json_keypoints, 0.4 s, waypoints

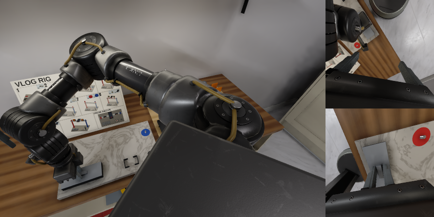R 465 -114 54, 0 1 -100, 74 -67 0, 19. L 527 -7 285, 0 0 -100, 0 100 0, 110. Base. Head -62 45. Camera 88 -72 615, 33 -62 -71, -88 -47 0
{"right": {"points": [464.8, -115.0, 173.9, 450.9, -101.0, 54.0, 479.6, -127.0, 53.8]}, "left": {"points": [527.4, -7.2, 405.4, 527.5, 57.8, 285.4, 527.4, -72.2, 285.4]}, "base": [0.0, 0.0, 0.000], "head": [-1.086, 0.791]}

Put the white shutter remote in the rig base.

{"right": {"points": [465.1, -114.4, 180.3, 450.5, -101.4, 60.3, 479.2, -127.4, 60.2]}, "left": {"points": [527.8, -7.1, 405.0, 527.8, 57.8, 284.9, 527.8, -72.2, 285.0]}, "base": [0.1, 0.0, -0.001], "head": [-1.085, 0.791]}
